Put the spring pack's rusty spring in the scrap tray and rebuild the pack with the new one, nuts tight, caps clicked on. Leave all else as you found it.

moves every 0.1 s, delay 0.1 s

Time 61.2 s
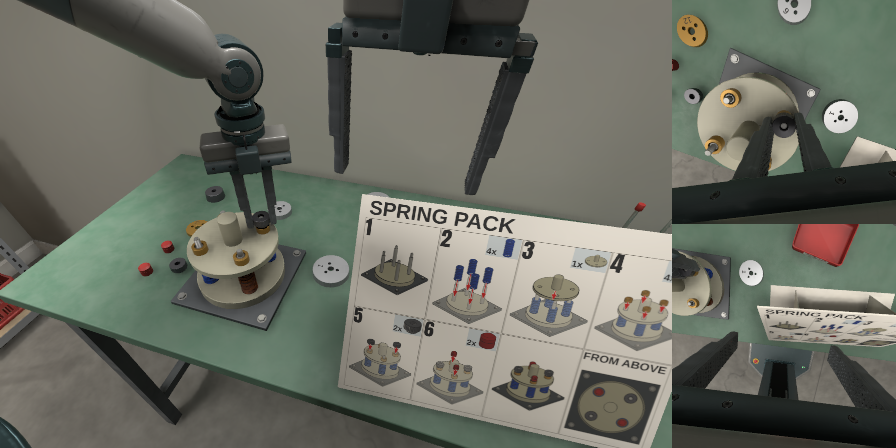C542 R516547324500600500596500471128e584467274 L463598363500600500593500538030e404484322 E517541

L501498499500431500500e503500501
L501498499500449500500
hold
L501498499500490499500
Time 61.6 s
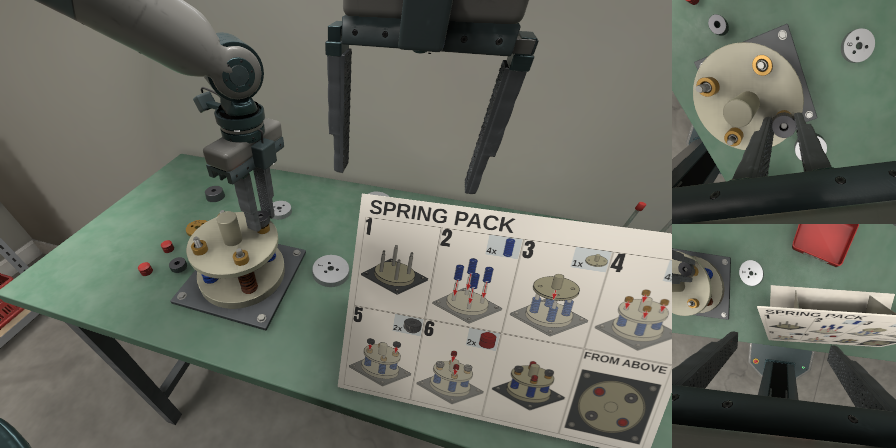C542 R516547324500600500596500471128e584467274 L463597362500600500537500593030e406482321 E517541

hold
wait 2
L501498499500500500514
L501498499500500500510
hold
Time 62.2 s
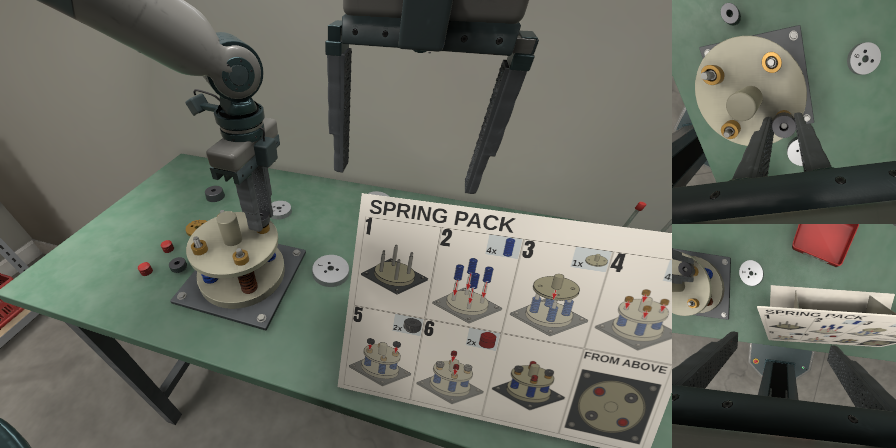C542 R516547324500600500596500471128e584467274 L463597362500600500532500595030e406482321 E517541

hold
hold
hold
L501500498500510500500e487515508
L501500498500532500500e466539517
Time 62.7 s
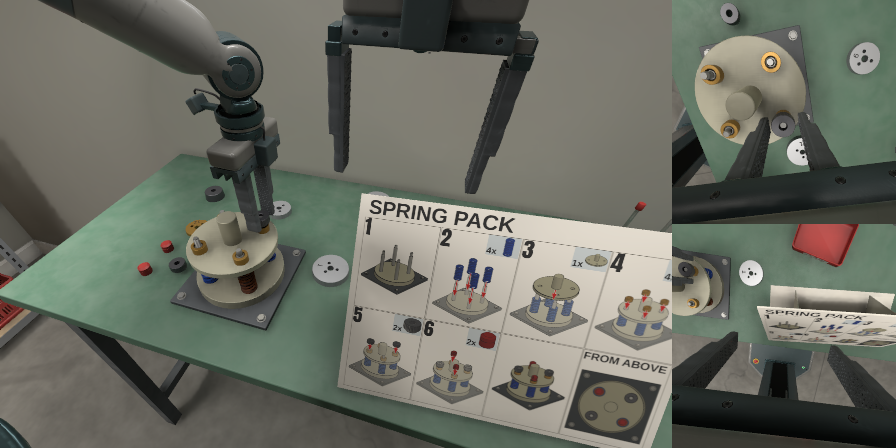C542 R516547324500600500596500471128e584467274 L463597363500600500533500595040e405482321 E517541

L500500499500552500500e456555522
L499499500500565500500
L499499501500569500500e476536513
L501498499500571500500
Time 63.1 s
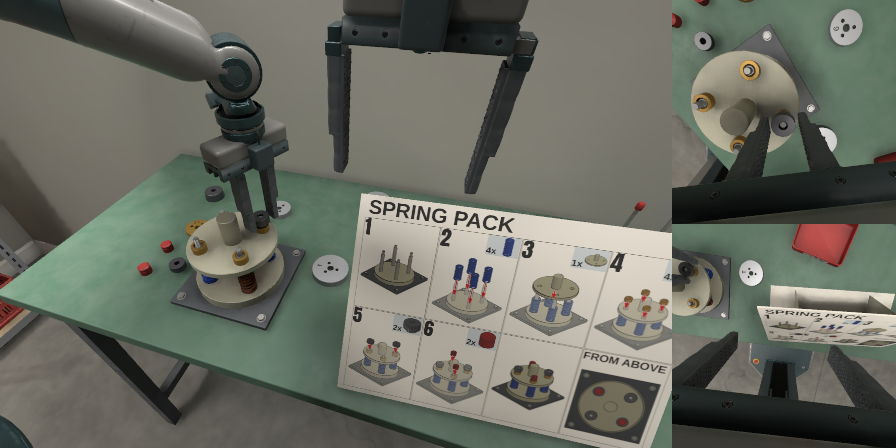C542 R516547324500600500596500471128e584467274 L463597362500600500578500562040e393497326 E517541

L502498498500570500500
L501499498500570500500
L500500499500569500500
L500500499500569500500
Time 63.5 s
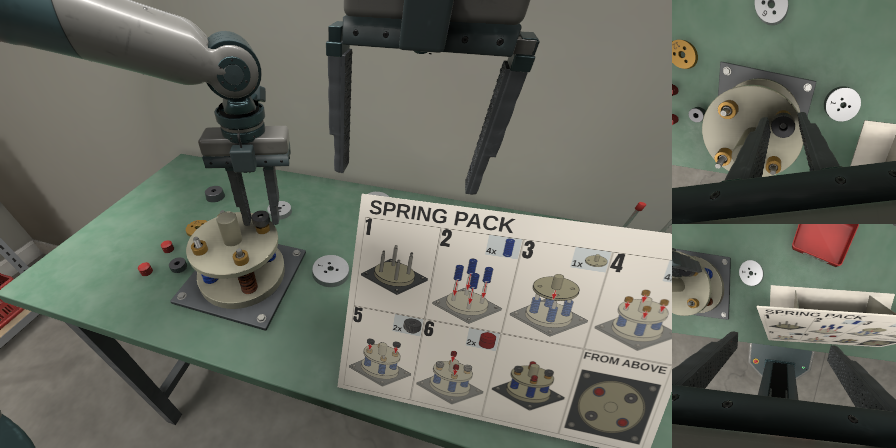C542 R516547324500600500596500471128e584467274 L463597363500600500600500496040e390502328 E517541

L500499499501570500500
L501499498501571500500
L501498498500571500500
L501499499500571500500e496516506
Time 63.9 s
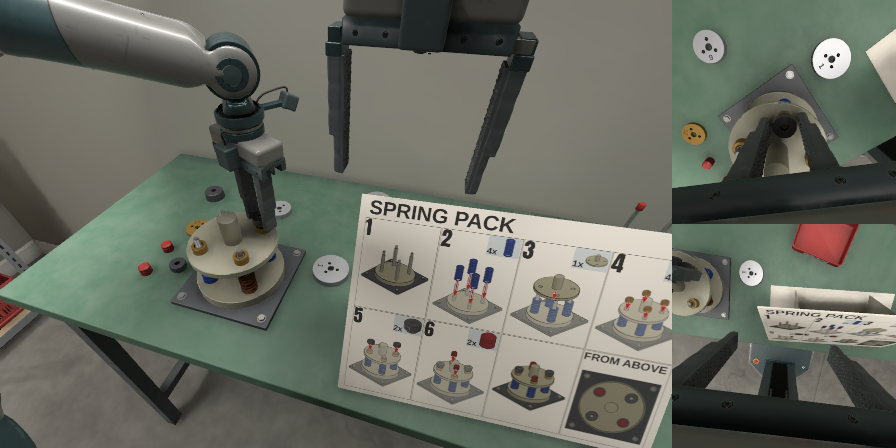C542 R516547324500600500596500471128e584467274 L463597362500600500559500419040e388507329 E517541

L501499499500571500500
L500499499500571500500
L500499499501571500500e496515505
L500499499501571500500
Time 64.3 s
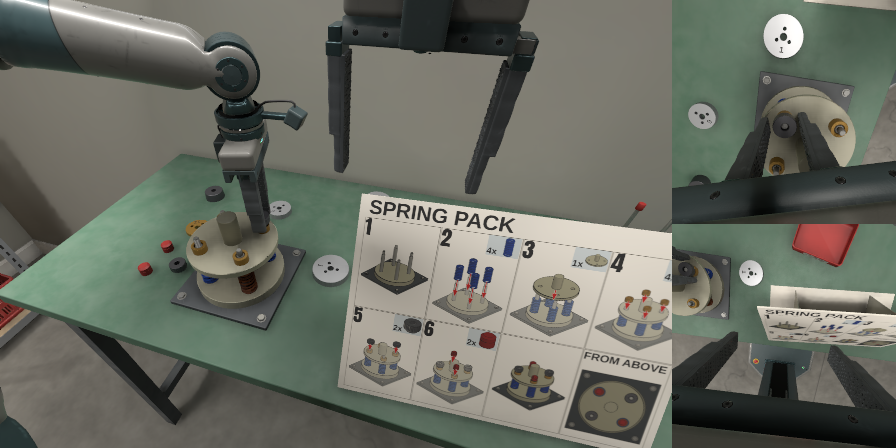C542 R516547324500600500596500471128e584467274 L463597363500600500482500402040e386512330 E517541

L501499498501571500500
L501499498500571500500e498513505
L501499498500571500500
L501499499500570500500
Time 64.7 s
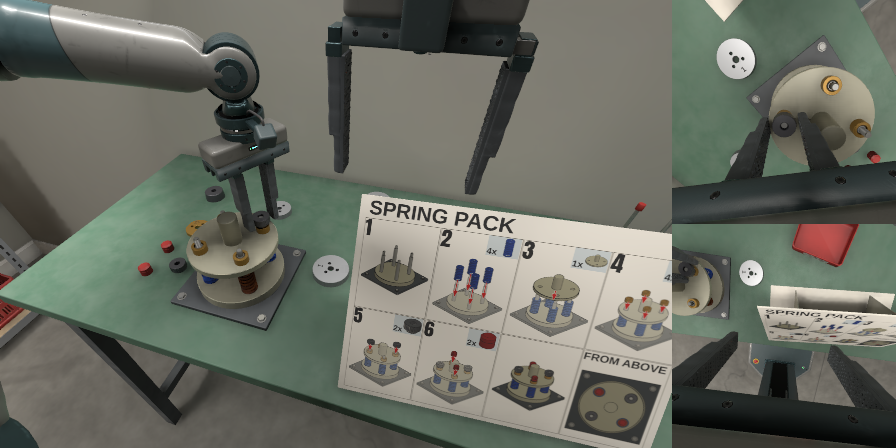C542 R516547324500600500596500471128e584467274 L463597362500600500416500446040e385516332 E517541

L501499499501569500500
L501499499501568500500e501499500
L500499499500563500500
L500498499500544500500
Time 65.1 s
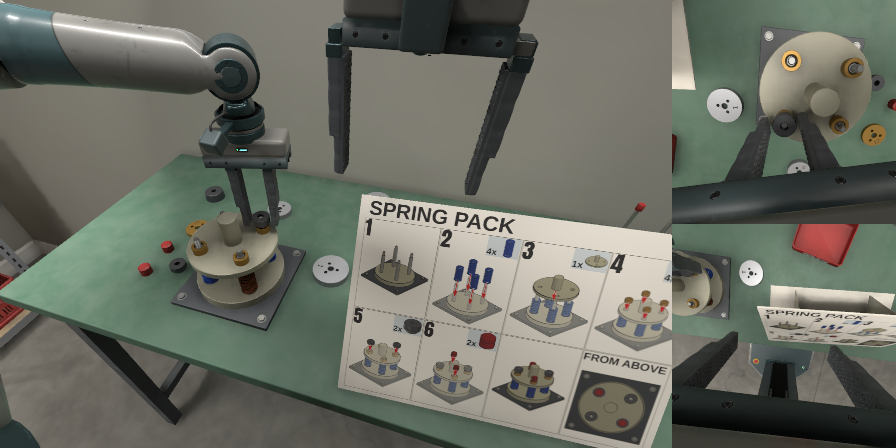C542 R516547324500600500596500471128e584467274 L463598362500600500401500512040e385517332 E517541

hold
L501499499500508500500
L501499499500502500460
hold
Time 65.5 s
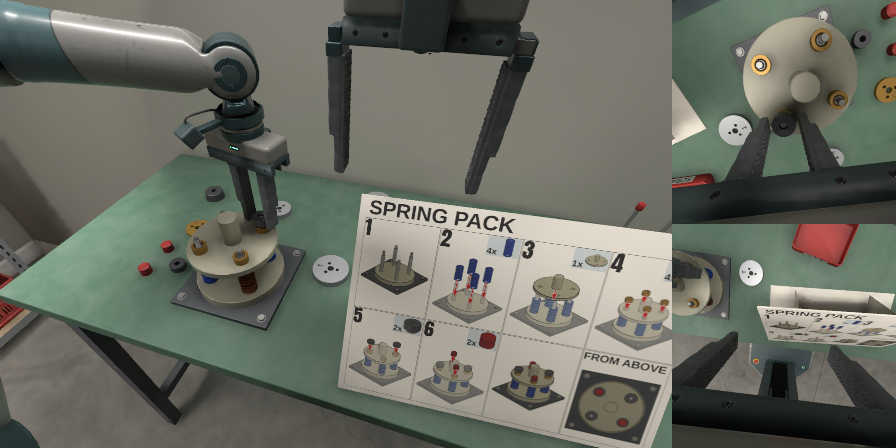C542 R516547324500600500596500471128e584467274 L463597363500600500413500549038e385517332 E517541

hold
hold
L501499499500495500500
L501499499500475500500
L501499499500453500500
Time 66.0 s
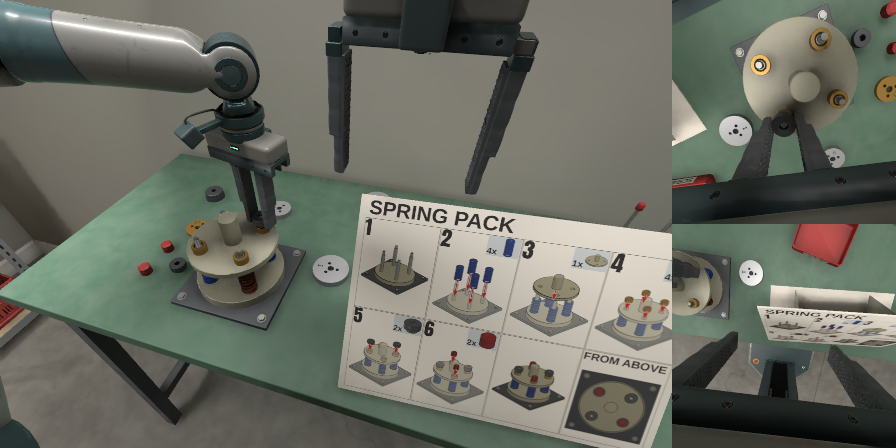C542 R516547324500600500596500471128e584467274 L463597363500600500412500547031e385516332 E517541

L501499499500437500500
L501499498500431500500
L501499498500429500500
L501499498500429500500e507488498
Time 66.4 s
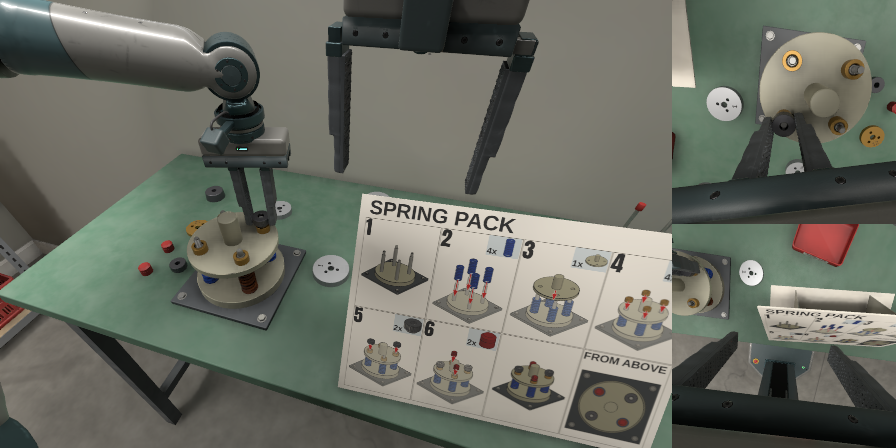C542 R516547324500600500596500471128e584467274 L463597363500600500400500490031e386513331 E517541

L501499498500429500500
L501499499500429500500
L501499499500429500500e508487498
L502499499500428500500
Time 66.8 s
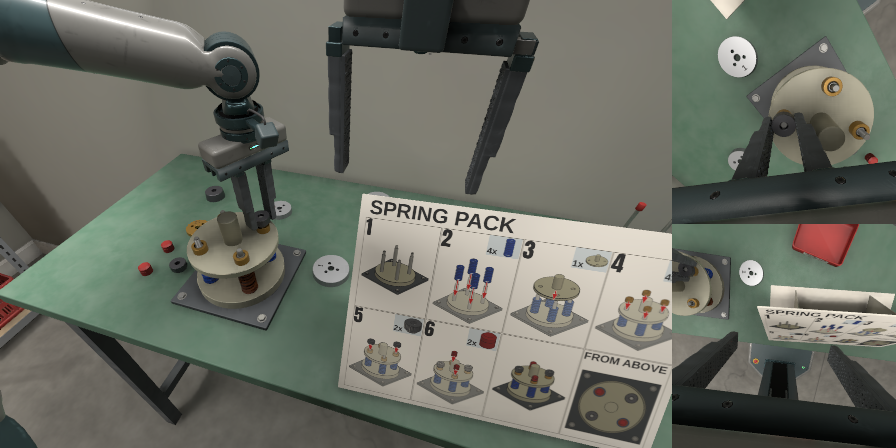C542 R516547324500600500596500471128e585467274 L463597363500600500439500421031e388508329 E517541

L502499499500428500500
L502499499500429500500
L502499499500429500500e510484496
L502499500500429500500
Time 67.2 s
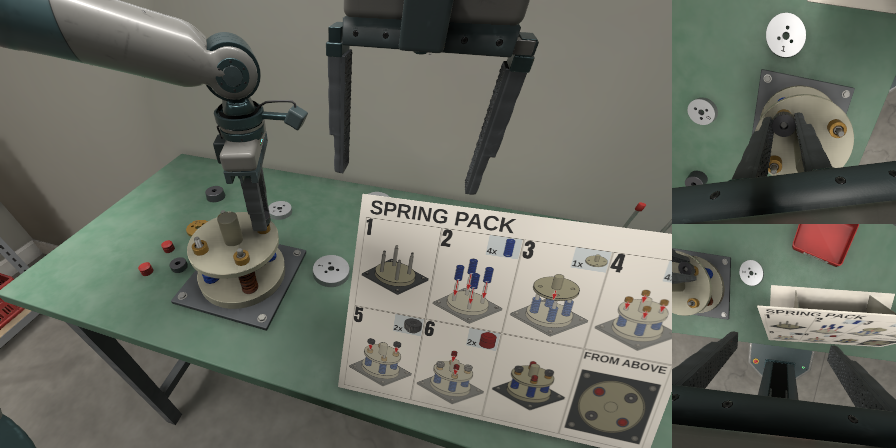C542 R516547324500600500596500471128e585467274 L463597363500600500516500401031e390502328 E517541

L502499500500429500500
L502499500500429500500
L502499500500429499500
L502499500500428499500
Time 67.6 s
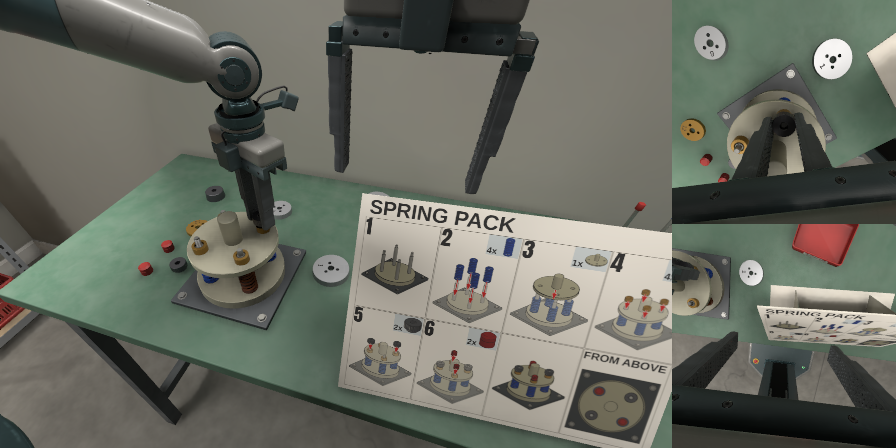C542 R516547324500600500596500471128e585467275 L463597363500600500582500443031e394496326 E517541

L501499500500428500500
L501499500500428500500
L501499500500429500500e521478493
L501499500501429500500
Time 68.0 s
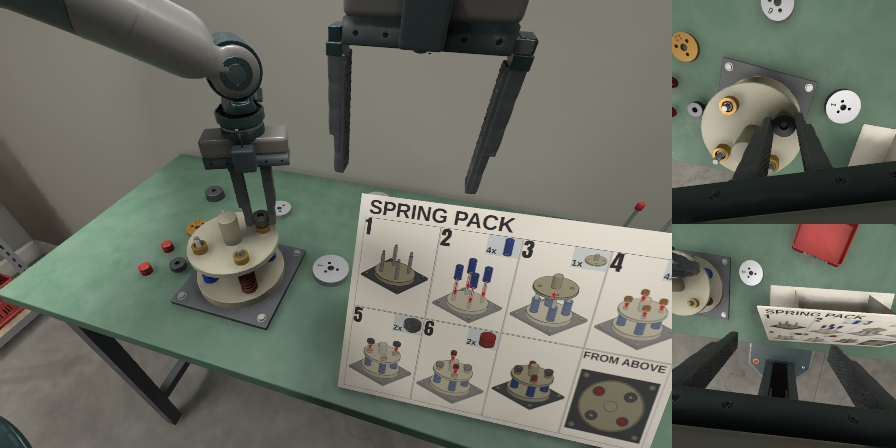C542 R516547324500600500596500471128e584467275 L463597362500600500598500522031e400488323 E517541

L501499500501429500500e517485495
L501499500501434500500e511492498
L500499500500453500500
hold
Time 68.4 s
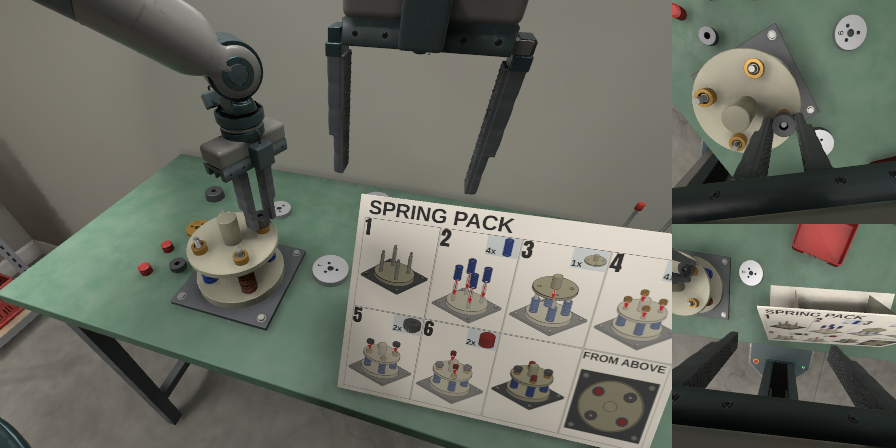C542 R516547324500600500596500471128e584467275 L463597363500600500552500586031e405482321 E517541

L500499500
hold
hold
L500499499
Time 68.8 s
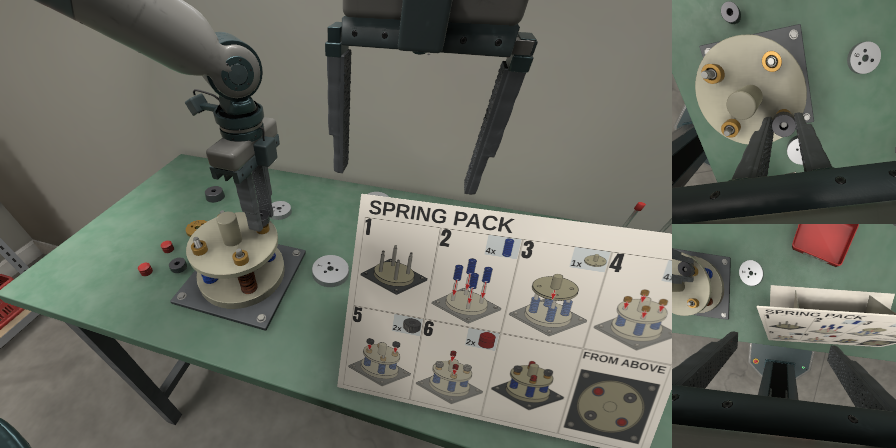C542 R516547324500600500596500471128e584467274 L463597363501600500532500595031e405482321 E517541

hold
hold
hold
L500499499500500500500
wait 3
L500499499500500500514
L500499499500501500509
hold
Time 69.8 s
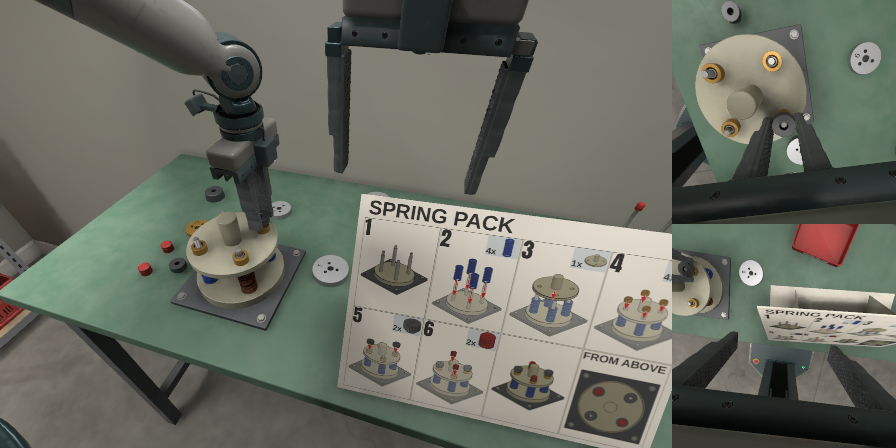C542 R516547324500600500596500471128e584467274 L463597362501600500531500595039e405482321 E517541

L501499498
hold
hold
hold
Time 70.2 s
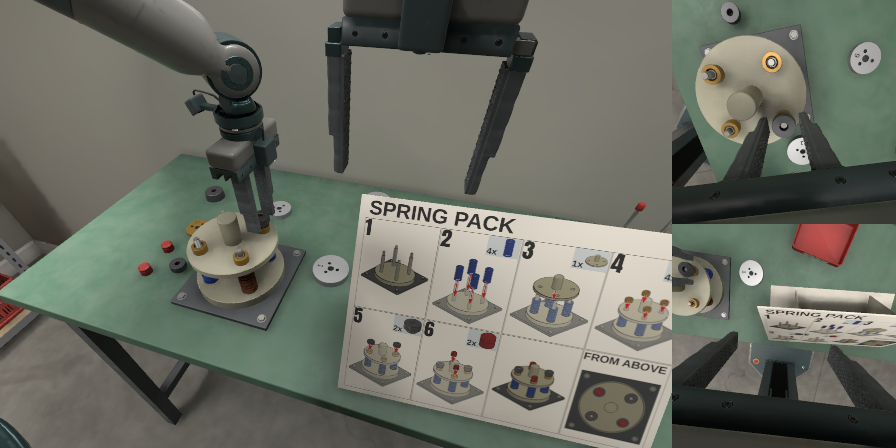C542 R516547324500600500596500471128e584467274 L463597362501600500532500595040e405482321 E517541

L501499499500516501500e485519510
L501499499500539501500e464544519
L500499500501558500500e457554521
L498499501501567500500
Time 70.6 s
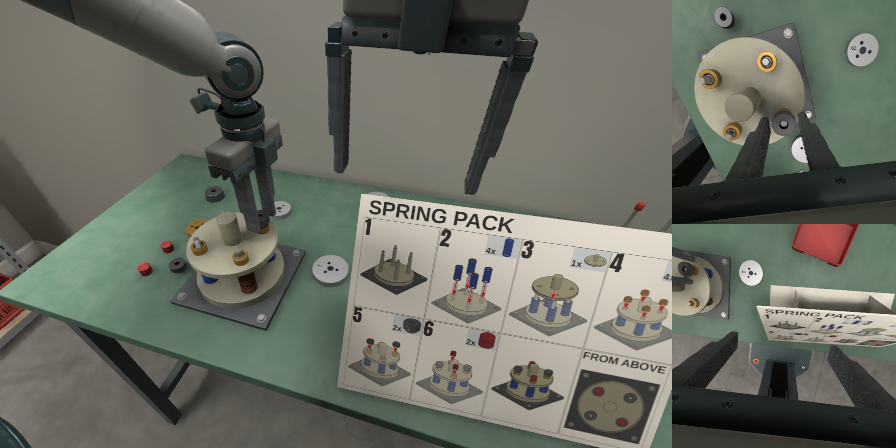C542 R516547324500600500596500471128e584467274 L463597362500600499554501584040e397492325 E517541

L498499500501570500500e479533511
L501498499500571500500
L502498498500570500500
L501499499500569500500
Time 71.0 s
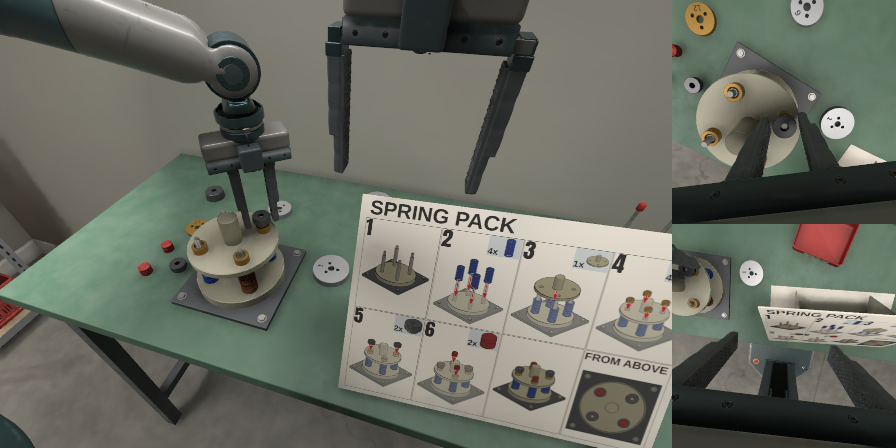C542 R516547324500600500596500471128e585467274 L463597363500600500598500520040e391501327 E517541

L500500499500569500500
L500500499500570500500
L501499499500570500500
L501499498500571500500
